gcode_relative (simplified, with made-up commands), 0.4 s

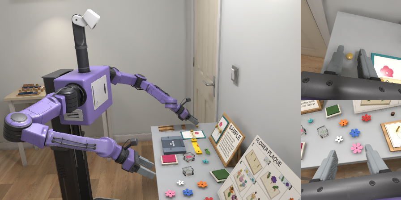R 491 -376 122, 78 24 -58, 30 -95 0, 60. L 625 335 41, 73 21 -64, 28 -96 0, 32. Base. Camera 736 -1295 750, -23 92 -32, 97 23 -5

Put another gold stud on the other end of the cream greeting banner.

T2 G91 G1 X7.7 Y1.5 Z-13.8
